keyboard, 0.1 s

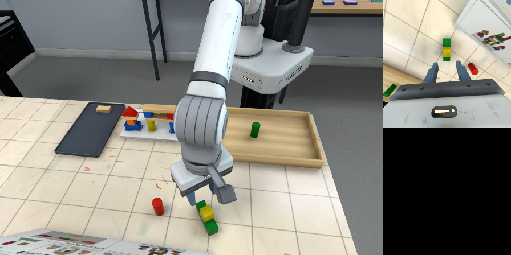R 3 466 259, 0 100 2, -88 1 -48, 45. Base. Camera 566, -3 71 71, 100 4 0

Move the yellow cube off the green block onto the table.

> d1 f7 s4
